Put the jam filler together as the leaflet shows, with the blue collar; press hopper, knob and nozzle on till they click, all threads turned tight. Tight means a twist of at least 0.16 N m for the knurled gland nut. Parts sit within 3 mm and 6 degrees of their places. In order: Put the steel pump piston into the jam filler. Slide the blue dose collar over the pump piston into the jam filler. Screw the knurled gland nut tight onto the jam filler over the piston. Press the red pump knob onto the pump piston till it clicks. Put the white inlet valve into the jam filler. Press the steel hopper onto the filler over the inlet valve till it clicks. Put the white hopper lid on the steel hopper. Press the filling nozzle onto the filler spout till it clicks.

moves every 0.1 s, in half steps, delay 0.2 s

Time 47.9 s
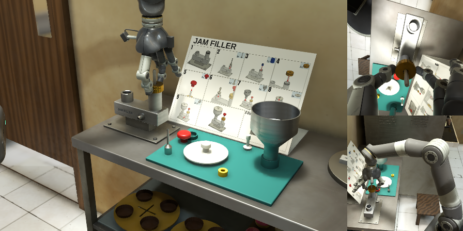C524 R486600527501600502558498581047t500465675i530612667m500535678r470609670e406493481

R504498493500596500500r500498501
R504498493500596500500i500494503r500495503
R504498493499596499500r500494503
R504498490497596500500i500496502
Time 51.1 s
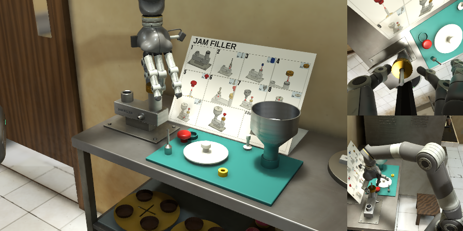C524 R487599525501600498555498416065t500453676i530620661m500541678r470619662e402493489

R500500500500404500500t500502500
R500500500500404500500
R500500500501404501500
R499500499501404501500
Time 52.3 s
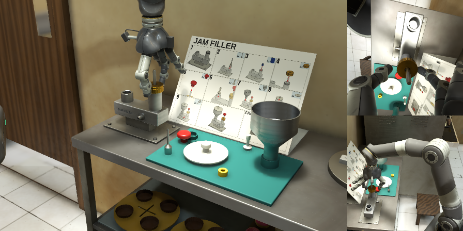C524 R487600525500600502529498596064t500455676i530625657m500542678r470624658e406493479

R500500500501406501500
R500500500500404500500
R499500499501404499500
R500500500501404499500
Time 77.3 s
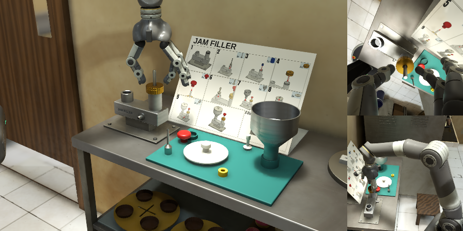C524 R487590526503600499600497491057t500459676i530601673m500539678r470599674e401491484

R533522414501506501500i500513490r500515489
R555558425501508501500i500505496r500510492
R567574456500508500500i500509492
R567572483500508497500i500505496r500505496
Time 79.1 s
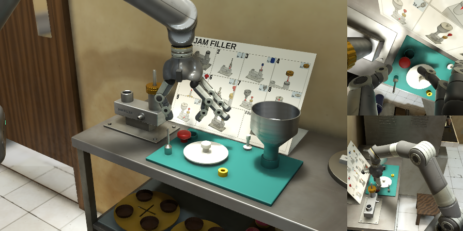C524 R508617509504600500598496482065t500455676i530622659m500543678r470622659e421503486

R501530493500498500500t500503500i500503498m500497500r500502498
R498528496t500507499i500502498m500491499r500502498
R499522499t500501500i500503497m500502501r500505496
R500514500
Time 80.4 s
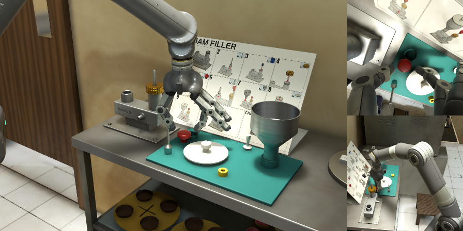C524 R509627508504600500598496483049t500463676i530625657m500535678r470625657e425506487

R499508499t500505500m500494500
Rm500494500
R500500500i500499501m500495498r500499501
Rt500509498i500494505m500485495r500494505
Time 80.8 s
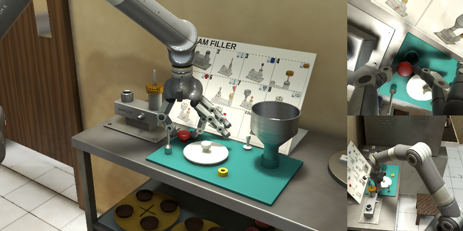C524 R509630508504600500598496483039t500467676i530625657m500529679r470625657e426507487

Rt500515495i500493506m500476491r500493506
Rt500517494i500492506m500474490r500492506
Rt500518494i500492506m500474490r500492506
Ri500492506r500492506
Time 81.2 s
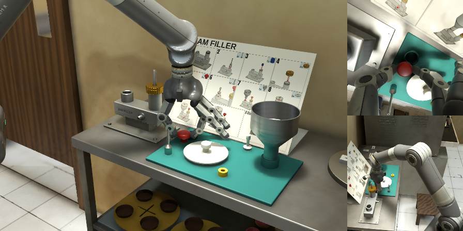C524 R509630508504600500598496483036t500468676i530619661m500527678r470619662e426507487

Ri500492505r500492505
Ri500492505r500492505
Ri500492505r500492505
Ri500492505r500492505
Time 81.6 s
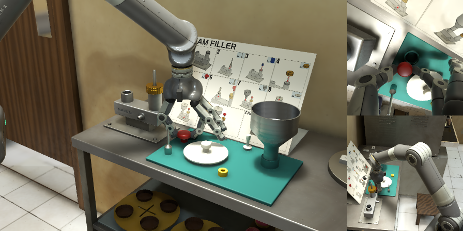C524 R509630508504600500598496483036t500469675i530609669m500527678r470609669e426507487

R500496500i500492505r500492504
R500482500i500493503r500494503
R500464500r500495502
R497442500500498500500
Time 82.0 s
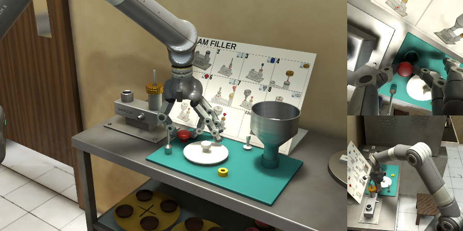C524 R509630508504600500598496483036t500469675i530600674m500527678r470599674e425506487

R494422503500496500500i500498501r500497501
R488402510500494500500
R481388518499494501500
R470384527499492501500
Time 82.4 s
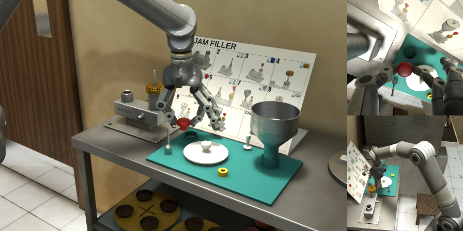C524 R508615508504600500599496485036t500469675i530596676m500527678r470595676e418500485

R462386533500492503500
R454398539500492503500
R452412540499492501500
R451432542499494501500
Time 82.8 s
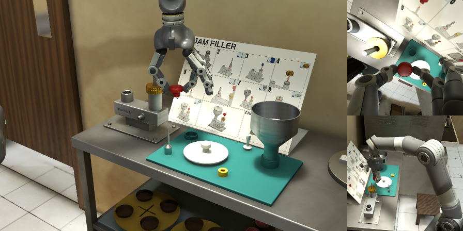C524 R500590514504600500599496490035t500469675i530595676m500527678r470595676e406493483

R454450539499496501500
R462474533
R470494527500498503500
R482506516
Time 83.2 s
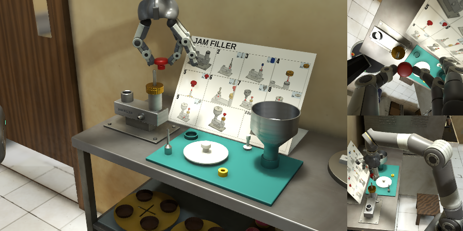C524 R490576523504600500600496495035t500469675i530595676m500527678r470595676e398490482

R494510503
R500510500
R500506500
hold
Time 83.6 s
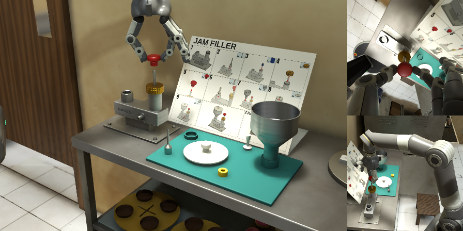C524 R487577526503600500600497495035t500469675i530595676m500527678r470595676e398490482

hold
hold
hold
R501504501501500499500
R501510501
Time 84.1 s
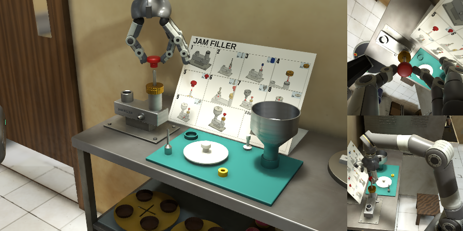C524 R487578526503600500600497495035t500469675i530595676m500527678r470595676e398490482

R500510500
R500508500
R500508500
R500510500
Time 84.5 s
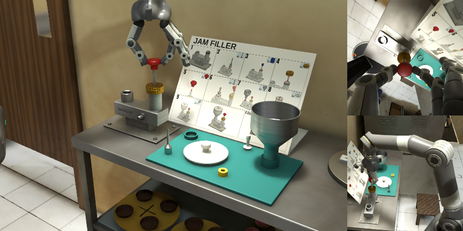C524 R487580526504600501600496495035t500469675i530595676m500527678r470595676e398490482

R500510500
R500512500
hold
R500500500
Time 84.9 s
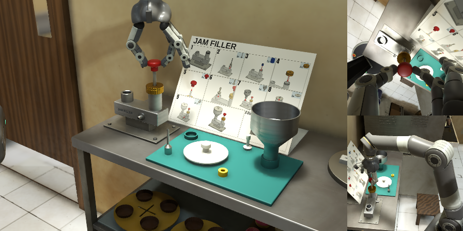C524 R487581526504600501600496495035t500469675i530595676m500527677r470595676e398490483

hold
hold
hold
hold
hold
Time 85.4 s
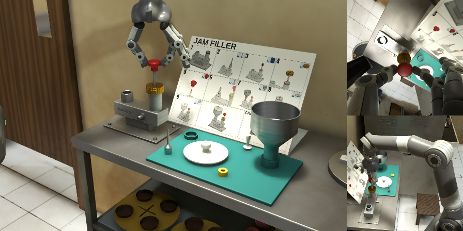C524 R487581526504600501600496495035t500469675i530595676m500527678r470595676e398490483

R499500501
R496498502499500499500
R494496500
hold
R499500499499500501500
R500504500
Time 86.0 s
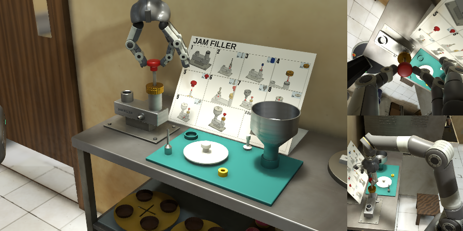C524 R486580526504600500600496495035t500469675i530595676m500527678r470595676e397490482

R501508501
R500510500
R500512500
hold
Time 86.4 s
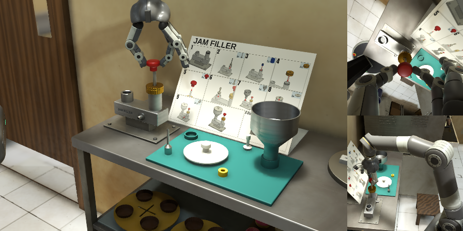C524 R486581526504600500600496495035t500469675i530595676m500527678r470595676e398490483

R500500500
hold
hold
R500502500
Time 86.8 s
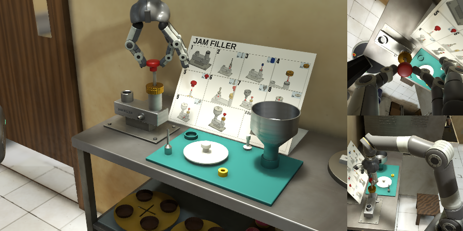C524 R486581526504600500600496495035t500469675i530595676m500527677r470595676e398490483

hold
hold
R501500499
R504498498
R507496498
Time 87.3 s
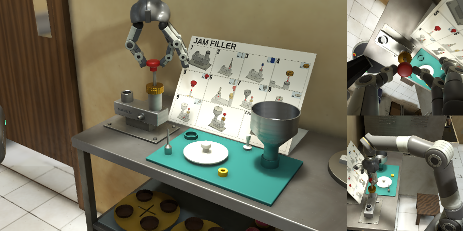C524 R486581526504600500600496495035t500469675i530595676m500527677r470595676e398490483

hold
R500500500
R500506500
R500510500
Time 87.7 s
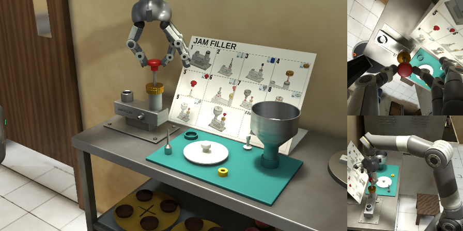C524 R487580526503600499600497495035t500469675i530595676m500527677r470595676e398490483

R500510500
R500512500
R501500501
R500500500
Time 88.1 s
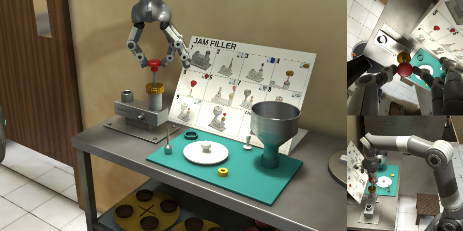C524 R487581526504600500600496495035t500469675i530595676m500527677r470595676e398490483

hold
hold
hold
hold
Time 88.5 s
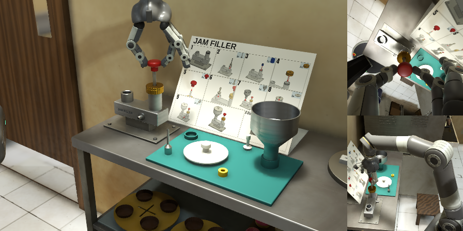C524 R487581526504600500600496495035t500469675i530595676m500527677r470595676e398490483

hold
R499500501
R499498504503502500500
R499496504
hold
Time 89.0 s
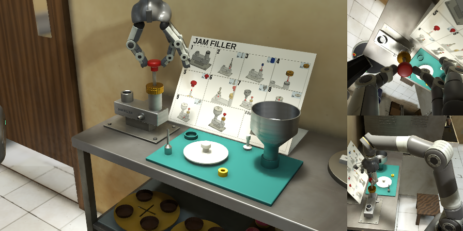C524 R487581527504600500600496495035t500469675i530595676m500527677r470595676e398490483

R500502500
R500506500
R500508500
R500510500
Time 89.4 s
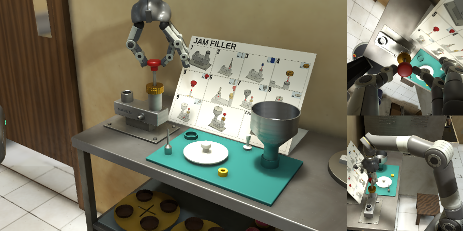C524 R487581527504600501600496494035t500469675i530595676m500527677r470595676e398490483

R500508500
hold
hold
hold
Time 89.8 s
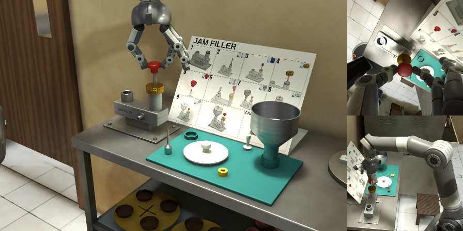C524 R487582527504600501600496494035t500469675i530595676m500527677r470595676e398490483

R501502499
R501508499
R500512500
R500510500
R500514500
R500518500
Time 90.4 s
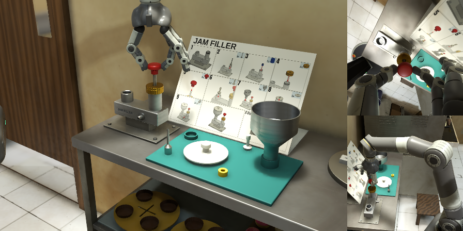C524 R487583527504600501600496494035t500469675i530595676m500527677r470595676e399490483

R501518499
hold
hold
R501510499
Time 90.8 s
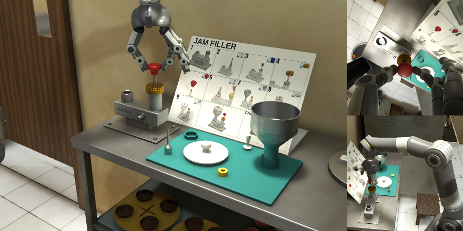C524 R487584527504600501600496494035t500470675i530595676m500528677r470595676e399490483

R501506499
R501502499
R501500499
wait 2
R500496500t500508498m500486496
R500488500t500501500m500499500
R500476500t500499500m500501500
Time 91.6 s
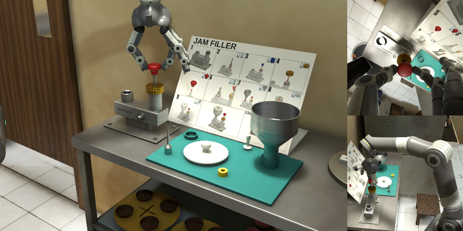C524 R487584527503600501600497494035t500469675i530595676m500528677r470595676e399490483

R499466499t500498500m500502500
R499462499t500496500m500503500
R500462500t500493500i500509496m500507500r500509496
R500468500t500494500i500519490r500519490
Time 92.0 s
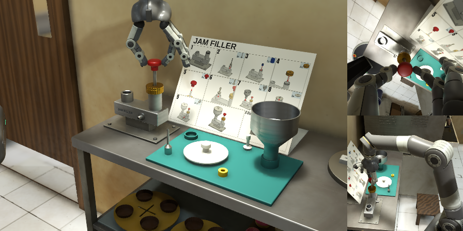C524 R487578527504600501600496494040t500467675i530595676m500530678r470595676e397490482

R500476500i500519489r500520488
R500488500i500514490r500516489
R500496500i500510492r500512491
Ri500509492r500509493
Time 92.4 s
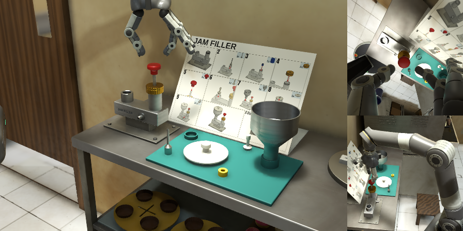C524 R487571527504600501600496494053t500461675i530613667m500537678r470613666e397489482

Ri500507494
Rt500499501m500501500
Rt500492503i500497502m500508502r500496503
Rt500475506i500486511m500523504r500485511
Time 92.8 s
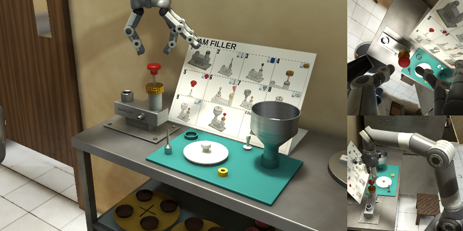C524 R487571527504600501600496494053t500461675i530623658m500537678r470624658e397489482

Rt500459503i500475517m500541502r500478515
Rt500456497i500473516m500541498r500473515
Rt500471495i500480510m500526496r500480510
Rt500485496m500514496
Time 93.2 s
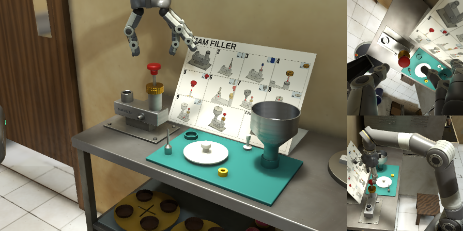C524 R487571527504600501600496494115t500431681i530605671m500569682r470607670e397489482

Rt500491497r500496502
Rt500495498m500504499
R501498501t500502499i500495501m500496500r500494501
R506486500500498500500t500512500i500487500m500487500r500487500
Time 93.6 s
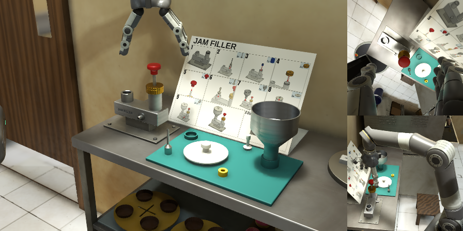C524 R487571527504600501600496494153t500409676i530591678m500589678r470591678e397489482

R514476494497494500500t500512500i500488500r500488500
R536484481497492500500t500510499i500489499m500489499r500490499
R561500475497488500500t500507500i500489500m500489500r500489500
R582520467494482500500t500506500i500488500m500488500r500488500
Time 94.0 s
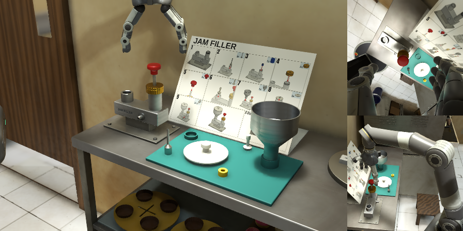C524 R489568526504600500600496498135t500420676i530578678m500577678r470578678e399491483

R592536462491474498500t500506500i500488500m500487500r500488500
R597546459491470495500t500507500i500488500m500488500r500488500
R599552457491466495500t500508499i500488500m500488500r500488500
R599558457491464495500t500509499i500488500m500488500r500488500
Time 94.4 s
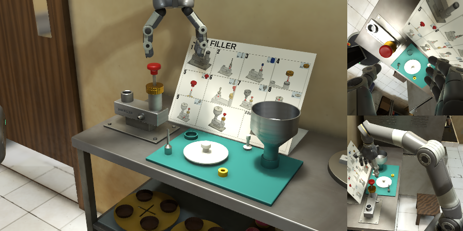C524 R508573518505600496599496514112t500427676i530563678m500562678r470563678e415499486

R594564459490464493500t500510500i500488500m500488500r500488500
R592566459491464492500t500510500i500488500m500488500r500488500
R587568461491466492500t500511500i500488500m500488500r500488500
R579566464494470492500t500511500i500488500m500488500r500488500
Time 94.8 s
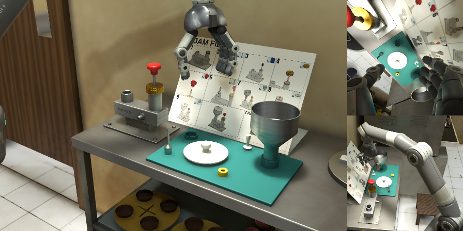C524 R529587509509599490591496541088t500437676i530549678m500547678r470549678e431511486

R568564470495476493500t500511500i500488500m500488500r500488500
R553556475495482493500t500512500i500488500m500488500r500488500
R542552481498486493500t500512500i500488500m500489500r500488500
R529544486500490494500t500512500i500495500m500495500r500495500
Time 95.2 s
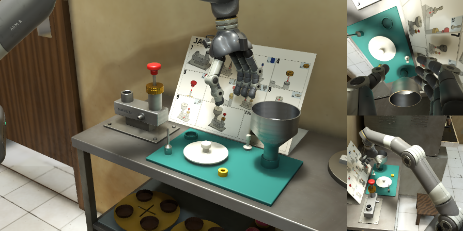C524 R546601501515598488580495559061t500449676i530534678m500533678r470534678e441522485

R517536491t500512500i500495500m500496500r500495500
R507526495500498497500t500512500
R503514497t500513500
R501504499t500503499i500498499m500498499r500498499
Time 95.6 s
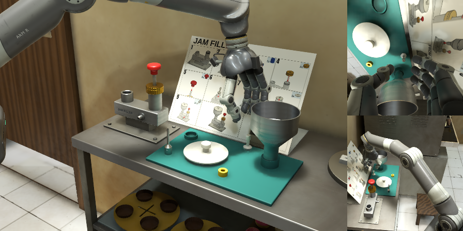C524 R552611498518598488577494564039t500463676i530525678m500525678r470525678e445526484

R500504500t500506498i500495499m500495499r500495499
Rt500502499i500499500m500499500r500499500
Rt500508499i500498500m500498500r500497500
Rt500512497i500496499m500496499r500496499
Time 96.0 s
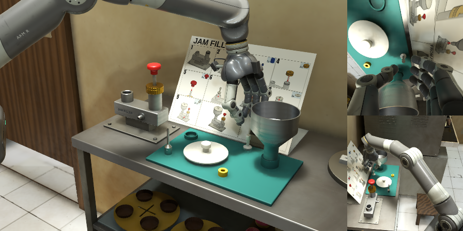C524 R552612498518598488576493564027t500471675i530521677m500521677r470521677e445526484

Rt500499500i500501500m500501500r500501500
R500502500t500497502i500503501m500503501r500504501
R500514497m500504501
R500526494
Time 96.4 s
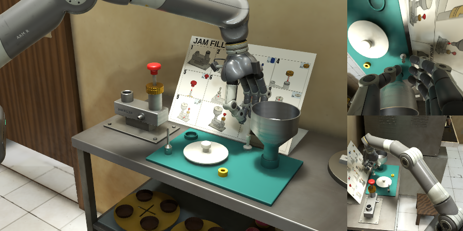C524 R552612498519598488576493564020t500477674i530520677m500520677r470520677e445526484

R503532494r500501500
R504530493
R503524494
R501514499
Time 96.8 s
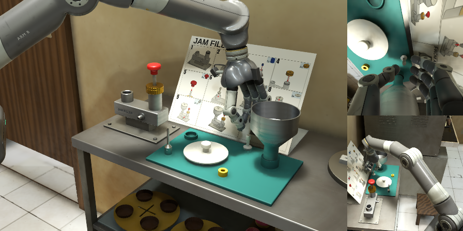C524 R552618497518598488576493564026t500474676i530523678m500523678r470524678e446528483

R500506500500500500500
R500504500
hold
hold
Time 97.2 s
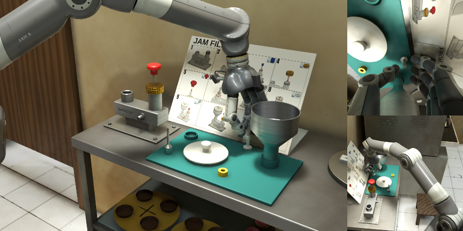C524 R553621496518598488576493564026t500474676i530523678m500523678r470524678e447529483

hold
R503512497t500506500i500495500m500495500r500495500
R504524496
R504524496t500506500i500494500m500495500r500495500
